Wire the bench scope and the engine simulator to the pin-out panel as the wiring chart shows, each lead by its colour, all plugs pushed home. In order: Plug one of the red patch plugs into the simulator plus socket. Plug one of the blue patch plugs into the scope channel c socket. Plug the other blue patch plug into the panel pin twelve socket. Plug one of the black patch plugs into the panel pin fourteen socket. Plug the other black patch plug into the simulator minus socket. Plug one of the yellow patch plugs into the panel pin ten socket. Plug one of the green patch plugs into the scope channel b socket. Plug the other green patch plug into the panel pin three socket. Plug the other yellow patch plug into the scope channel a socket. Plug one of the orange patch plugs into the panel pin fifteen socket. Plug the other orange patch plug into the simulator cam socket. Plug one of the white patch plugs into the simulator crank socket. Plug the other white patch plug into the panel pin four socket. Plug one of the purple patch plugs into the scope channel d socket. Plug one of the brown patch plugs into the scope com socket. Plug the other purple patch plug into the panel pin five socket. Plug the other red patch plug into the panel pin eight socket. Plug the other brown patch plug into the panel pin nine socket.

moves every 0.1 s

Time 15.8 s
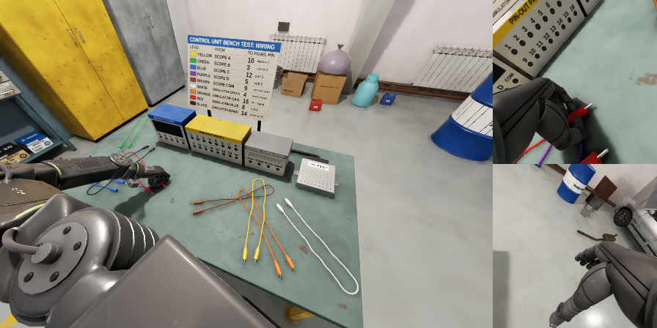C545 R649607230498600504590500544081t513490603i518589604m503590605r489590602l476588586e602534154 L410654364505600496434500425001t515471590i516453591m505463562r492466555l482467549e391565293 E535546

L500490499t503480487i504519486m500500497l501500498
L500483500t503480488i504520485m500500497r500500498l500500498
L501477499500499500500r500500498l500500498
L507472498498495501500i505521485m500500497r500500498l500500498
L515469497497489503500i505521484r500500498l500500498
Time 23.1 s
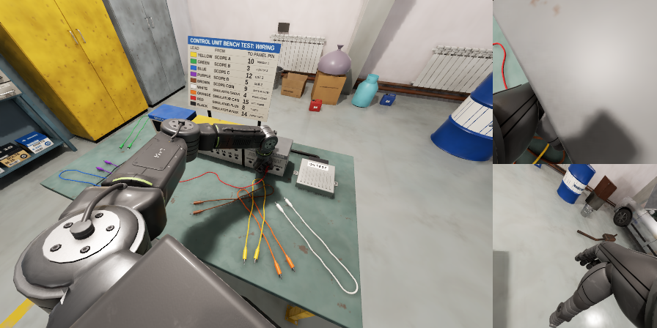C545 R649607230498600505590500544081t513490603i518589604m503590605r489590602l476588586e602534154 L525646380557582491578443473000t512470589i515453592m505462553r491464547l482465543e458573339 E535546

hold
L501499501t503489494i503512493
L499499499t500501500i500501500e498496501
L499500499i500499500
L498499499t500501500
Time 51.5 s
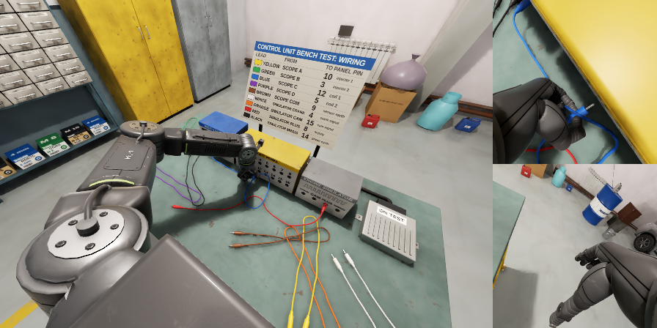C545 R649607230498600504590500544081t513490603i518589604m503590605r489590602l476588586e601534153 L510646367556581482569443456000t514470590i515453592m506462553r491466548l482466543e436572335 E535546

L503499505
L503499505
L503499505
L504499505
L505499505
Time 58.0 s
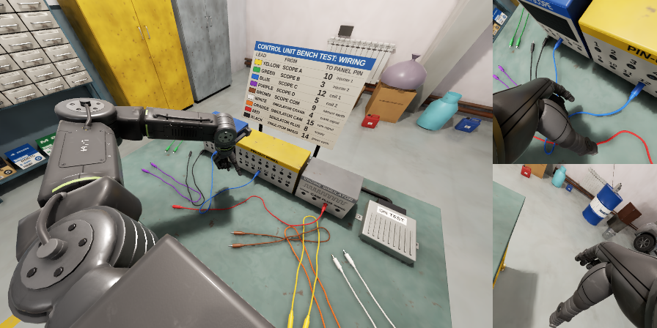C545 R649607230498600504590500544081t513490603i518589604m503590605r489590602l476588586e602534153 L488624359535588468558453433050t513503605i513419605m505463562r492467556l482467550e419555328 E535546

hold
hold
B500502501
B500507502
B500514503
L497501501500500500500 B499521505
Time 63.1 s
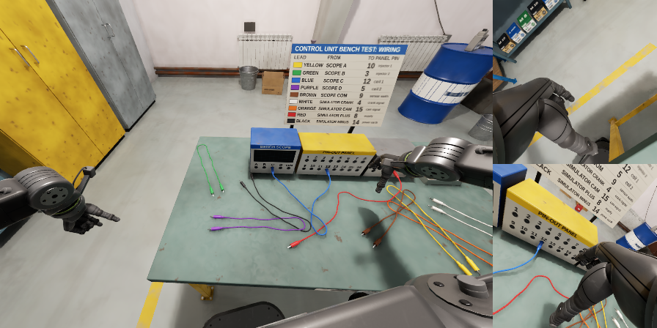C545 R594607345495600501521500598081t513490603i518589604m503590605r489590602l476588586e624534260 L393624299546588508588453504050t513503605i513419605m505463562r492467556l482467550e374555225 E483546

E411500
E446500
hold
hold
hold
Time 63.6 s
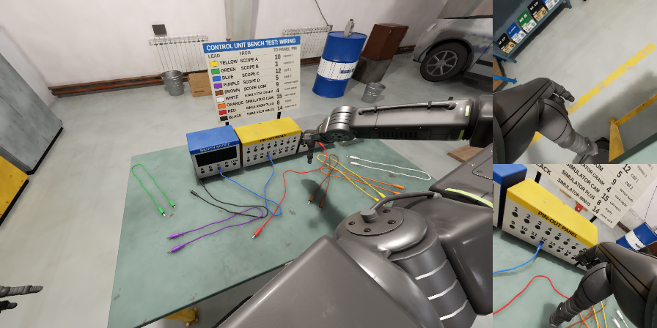C545 R553607368495600499490500599081t513490603i518589604m503590605r489590602l476588586e609534297 L377624261542588522583453531050t513503605i513419605m505463562r492467556l482467550e382555186 E465546

hold
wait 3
Ri499500500m500494500r500499500
Ri498500500m500472495r500483501l501493503
Ri496500500m501453477r501456489l503469505
Ri496500500m502457464r502447464l506449489
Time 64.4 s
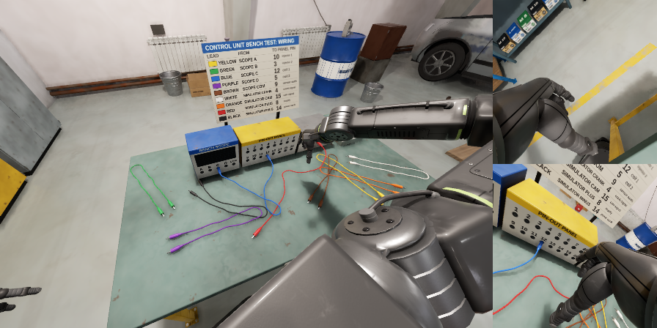C545 R553607368495600499489500599068t513490603i515589604m503551592r490557598l478567591e609534297 L377624261542588522582453532050t513503605i513419605m505463562r492467556l482467550e382555185 E465546

Rm502476467r502464455l505454464
Rm502493481r501487468l505477461
Rm500498493
Rm500500495r500500498l500501494
R499499500501501500500t500502501i500497501r500501497l500501497 L500498498501501501500
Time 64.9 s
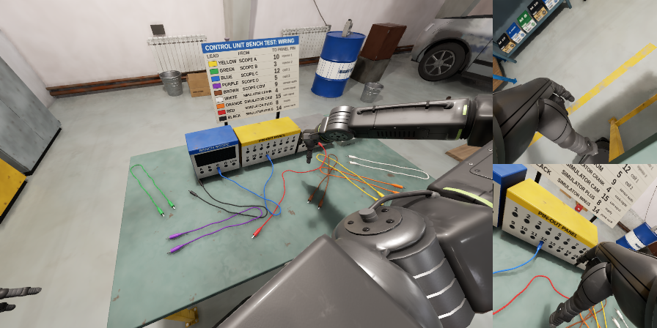C545 R553607368495600499489500599060t513489603i513588604m505537564r491533558l482532552e609534297 L377624261542588522583453532050t513503605i513419605m505463562r492467556l482467550e382555185 E465546

R492495506503505502500t500508501i500492499m500500498 L498491490504507506500
R481491512505510504500t500510498i500488493 L495483479508514513500
R462495512506515507500t500512494i500488489r500500499 L488477465510520520500
R446504508507518509500i500490488 L481474456510524524500
R435513503506520510500i500490493 L475476451505526526500
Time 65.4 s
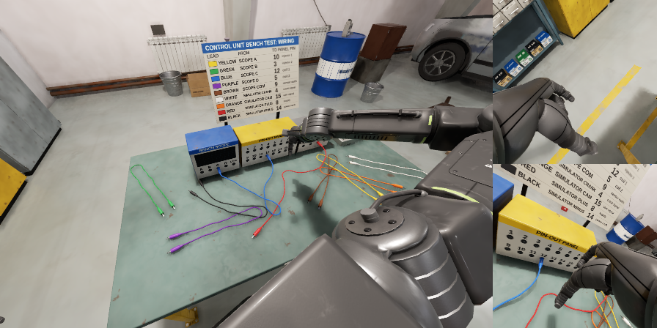C545 R538607373487599508509493599031t517510604i513569593m505537563r491534556l482533550e606544306 L371616249525594524596474504050t513503605i513419605m505463562r492467556l482467550e389557167 E465546

R434516500505519509500i501490496 L473478453501525525500
R448514498503515507500t499496490i501491499 L477484463498519519500
R465510497501510505500t499500488 L484490475497513512500
R477508497500507503500t500508491i501496500e481517517 L489494482496509507500
R481507497500505503500t500510494i500498500e481500517 L491495485496508505500
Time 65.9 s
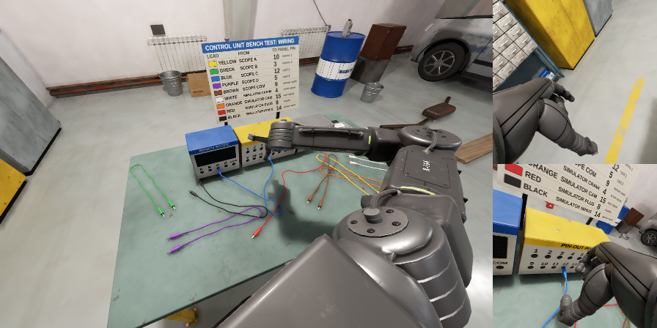C545 R519612372480597514529492596024t513511592i514558591m505537563r491534556l482533550e595565321 L363611235507598516598496480050t513503605i513419605m505463562r492467556l482467550e402560150 E465546

R481506498500505502500t501510497e481488519 L491495486496507504500
R482506498499505502500t501505499e481481519 L491495486496507504500
R482506498499506502500e478479519 L491495486496508504500e509505491
R474510497498508503500t500502500 L490494484496510504500
R462515495497512503500t500504500e445467533 L488493482495511503500e507503495
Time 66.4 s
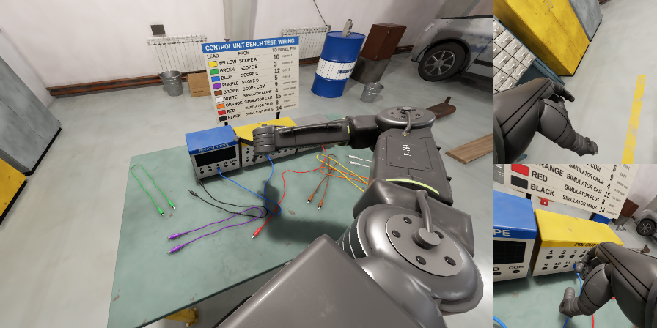C545 R508616371477596514538496592016t514519590i514558591m505537563r491534556l482533550e584559329 L358608229503600509594500467050t513503605i513419605m505463562r492467556l482467550e406561146 E465546

R452521494496515502500t500501500i501498500m500500499e424463536 L487493482495511502500
R446523495496518500500i500499500m500500499e409465532
R441527493494519498500t500501500i500498500e402481523 L496498494499503501500
R438530490493520497500i499501500m500500501e399494512 L500499498e501501500
R439534488492520495500i500501500m500500501e397502501
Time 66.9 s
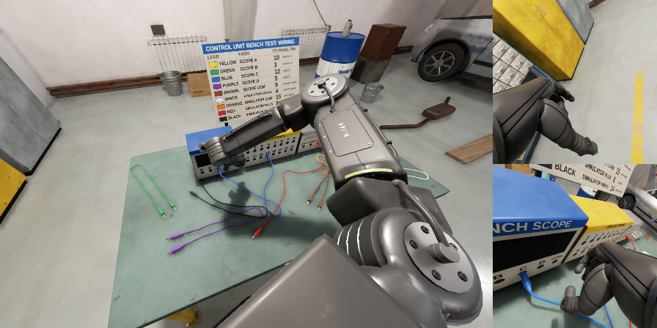C545 R483629368483598511562502578013t514521591i514557592m505537562r491534556l482533550e546548341 L355608225502600505591500460050t513503605i513419605m505463562r492467556l482467550e409561144 E465546

R441538487493520493500e395509488 L502499499500500500500
R447538487494519493500e405515479
R458535487495516493500e422522475
R472527489496512495500e446523479 L501499500
R487516493498507497500e473518487
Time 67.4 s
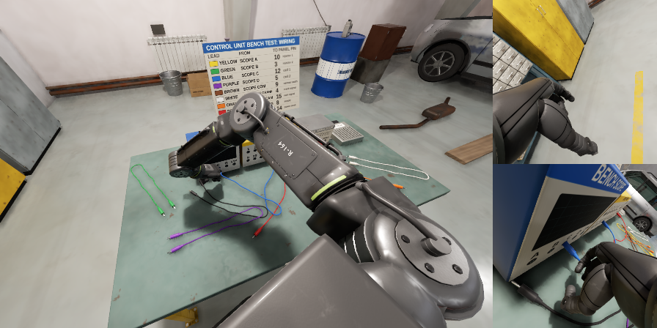C545 R465644362496600506580500559013t514521590i514557592m505537563r491534556l482533550e508554334 L356607225502600505591500460050t513503605i513419605m505463562r492467556l482467550e409561144 E465546

Re491509495
hold
hold
hold
hold
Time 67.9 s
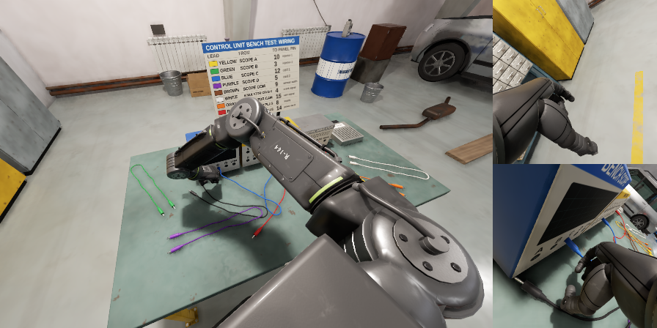C545 R464645362496600506581500558013t514521590i514557592m505537563r491534556l482533550e506557332 L355607225502600505591500460050t513503605i513419605m505463562r492467556l482467550e409561144 E465546

hold
L503499500
hold
hold
hold
R487503503
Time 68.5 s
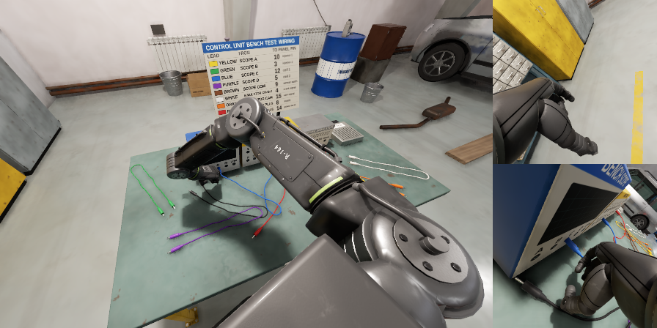C545 R464645362496600506581500558013t514521590i514557592m505537563r491534556l482533550e506557332 L356607225502600505591500459050t513503605i513419605m505463562r492467556l482467550e409561144 E465546

R474507505
R469512507500501500500
R473516505
R484517503
R493516501 L502499500
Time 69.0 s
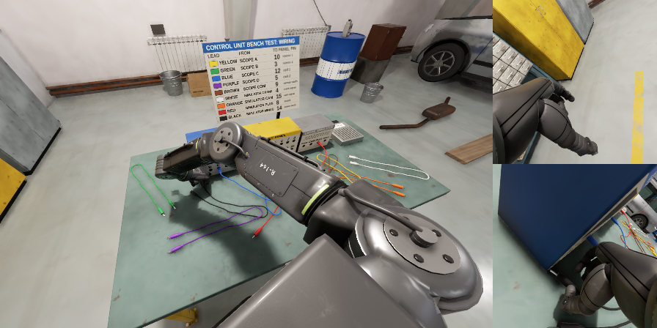C545 R453650364497600505582500558013t514521590i514557592m505537563r491534556l482533550e496568324 L356607225502600505591500459050t513503605i513419605m505463562r492467556l482467550e409561144 E465546

R500513500
R502510500
R501507500
R501503500
hold
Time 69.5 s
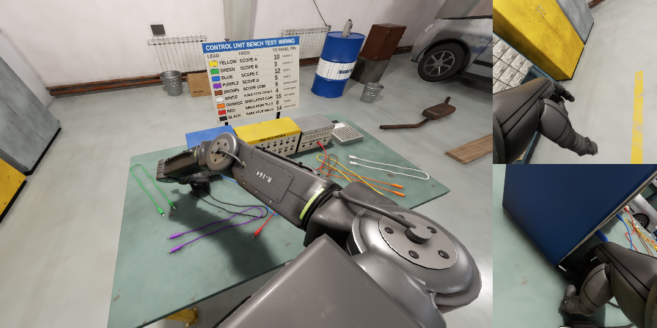C545 R452654365496600506582500558013t514522590i514557591m505537563r491534556l482533550e494572322 L356607225502600505591500460050t513503605i513419605m505463562r492467556l482467550e409561144 E465546

hold
R501499499t500502500i500498500
R501498499t500504500i500496500
hold
R502498500t500503500i500496500
Rt500502500i500496500
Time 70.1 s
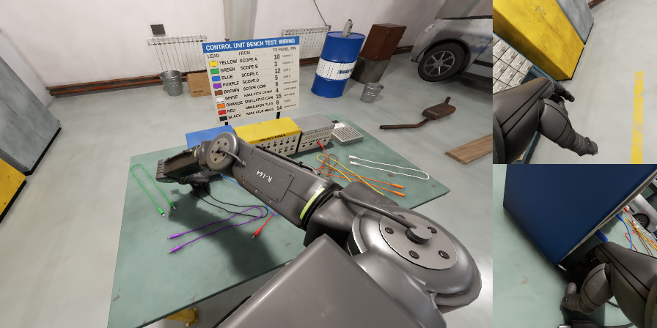C545 R452654364496600506582500558008t514525590i515554591m505537563r491534556l482533550e495572323 L356607225502600505591500459050t513503605i513419605m505463562r492467556l482467550e409561144 E465546

Rt500502500i500496500
Rt500502500i500495500
Rt500502500i500495500
R501498499t500503500i500497500
R501496499t501506496i501493496m500500499r500500499l500500499
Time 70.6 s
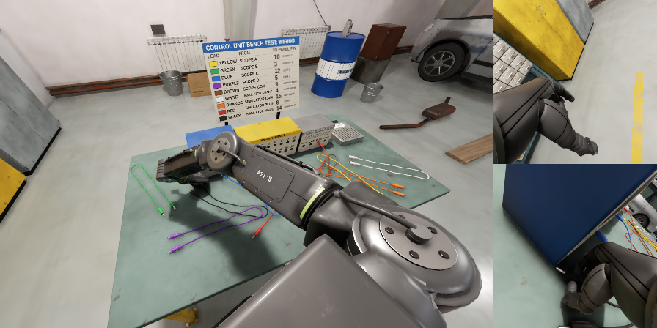C545 R452654364496600506582500558003t514527591i515549592m505537563r491534556l482533550e495571323 L356607225502600505591500460050t513503605i513419605m505463562r492467556l482467550e409561144 E465546

Rt502515491i503486490m500500497r500500497l500500498
Rt503521485i505480484
Rt503520487m500500497l501500498
Rt503521487i504480485m500500497r500500498l501501498
Rr500500498
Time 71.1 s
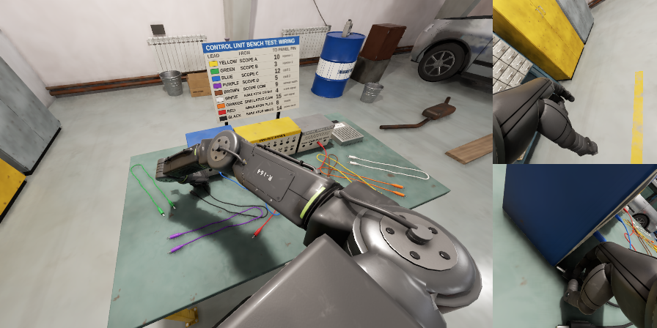C545 R452653364496600506582500558000t515530589i516548591m505537559r492534553l482533547e495571323 L356607225502600505591500459050t513503605i513419605m505463562r492467556l482467550e409561144 E465546

Ri505479484m500500497r500500498l500500498
R502495500r500500498l500500498
R502491500
R502483500m500500498r500500498l500500498e501485504
R503477500500501501500e503477506
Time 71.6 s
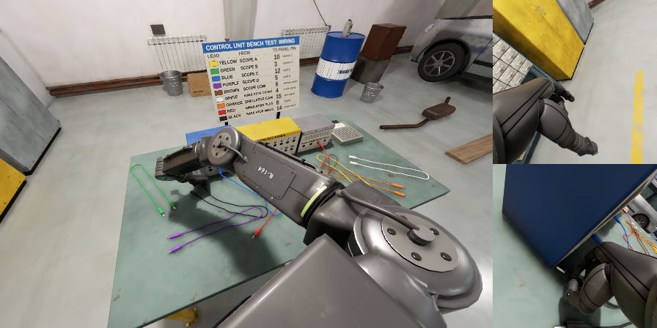C545 R452651364496600506582500558000t514530589i515548592m505537555r492534550l482534544e495568324 L356607225502600505591500459050t513503605i513419605m505463562r492467556l482467550e409561144 E465546

R507469501500501504500e510466513
R514464501499502507500m500501498r500501499l500501499e524459521
R530459503499502511500
R546458504498503515500
R561463505498504517500
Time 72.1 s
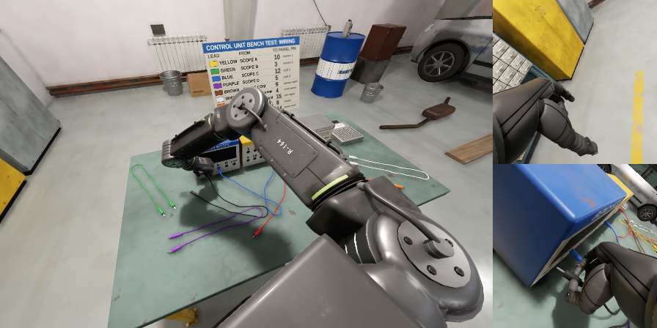C545 R461635366484599506582510556000t514530589i515548592m505538553r492534548l482535543e510549334 L356607225502600505591500459050t513503605i513419605m505463562r492467556l482467550e409561144 E465546

R568470505498504518500r500501499
R571479505497503516500
R571485505497503515500e600499505
R572490506497503513500e600513496
R573493508497503512500e599524486
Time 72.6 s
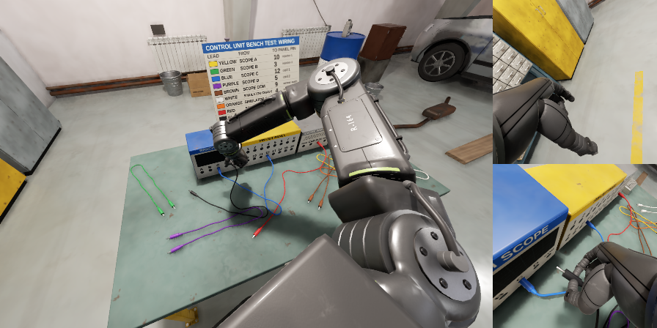C545 R490625369460592504580532551000t514530589i515547591m505538553r492535547l482535543e552542340 L356607225502600505591500459050t513503605i513419605m505463562r492467556l482467550e409561144 E465546

R573497509497503510500e589524477
R573501509496503508500e580528470
R572505510495502506500e566523467
R571508511494503505500e556521466
R569513512492503504500e543518470
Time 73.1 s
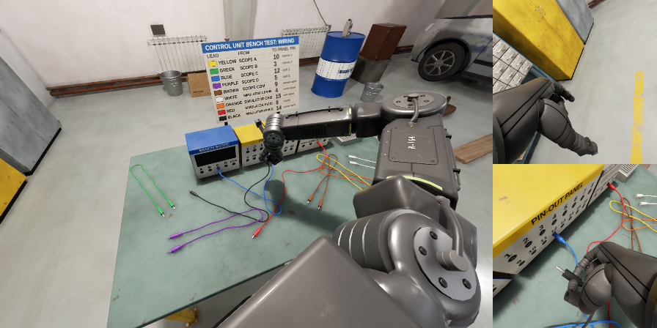C545 R521626373449586500577546545000t514530589i515547592m505538553r492535547l482535543e587552328 L355607225502600505591500459050t513503605i513419605m505463562r492467556l482467550e408561144 E465546

R567519513491503503500
R563528515490503502500
R555535516490504502500
R539538516490504502500
R522535514492503502500
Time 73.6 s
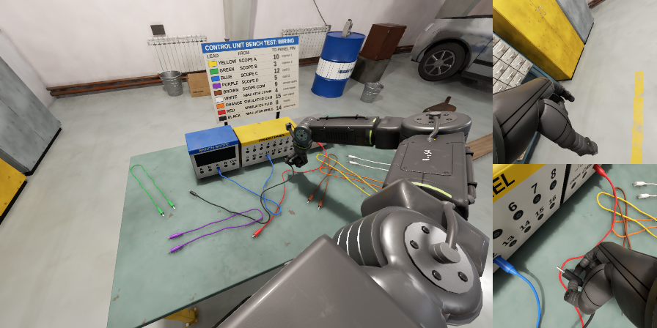C545 R546638380445583489576555533000t514530589i515547591m505538553r492535547l482535543e594557322 L355607225502600505591500459050t513503605i513419605m505463562r492467556l482467550e408561144 E465546

R507524513495502501500
R500512512
R497503508
hold
hold
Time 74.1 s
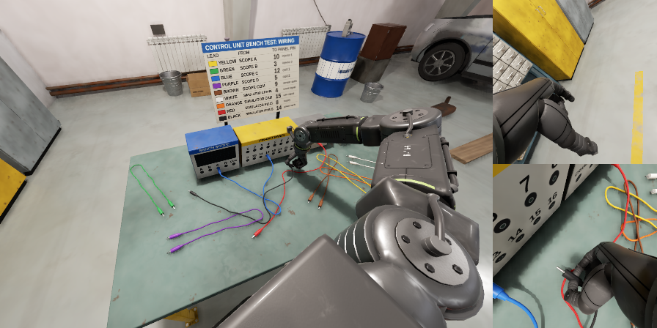C545 R548645385444582486576558529000t514530589i515547592m505538553r492535547l482535543e588558327 L355607225502600505591500459050t513503605i513419605m505463562r492467556l482467550e408561144 E465546

hold
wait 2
Rt503520488i505479483r500501499
hold
hold
R498499507500501500500
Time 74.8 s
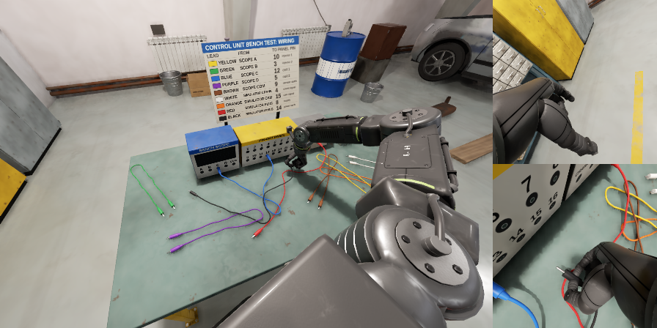C545 R548645385444582486577557529000t514530590i516547592m505538553r492536547l482535543e588558327 L355607225502600505591500459050t513503605i513419605m505463562r492467556l482467550e408561144 E465546

R495500515500502500500
R492501522500503500500
R491501525500503500500
R491500524
R493499520500502500500
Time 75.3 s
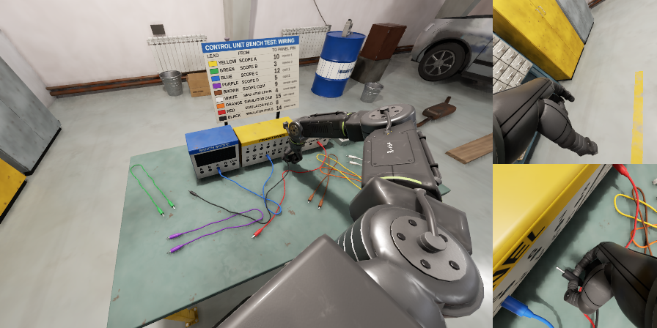C545 R544645394444582487577558526000t514530590i516547591m505538553r492536547l482535543e579559332 L355607225502600505591500460050t513503605i513419605m505463562r492467556l482467550e408561144 E465546

R495499514
R496499510
R497499507
R498500506
R498500505
